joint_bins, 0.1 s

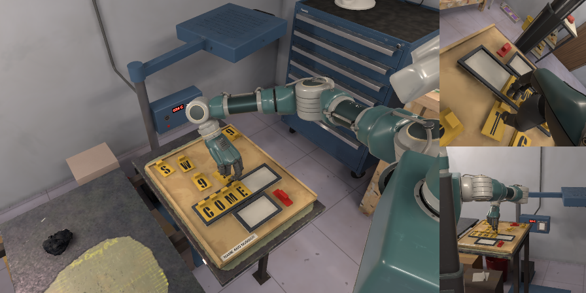R joints 68 42 -80 67 101 -107 -137, 501 -254 64, 0 0 -100, -96 29 0, 30, tips 15 24 124, 24 69 126, 7 69 126, -10 39 65, -21 39 59. Torso joints 718. Camera 172 328 808, 38 -62 -69, -87 -50 -4

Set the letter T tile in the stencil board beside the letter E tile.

128 127 128 127 128 128 127 67 128 131 128 128 125 128 128 125 128 128 128 128 128 128 128 128
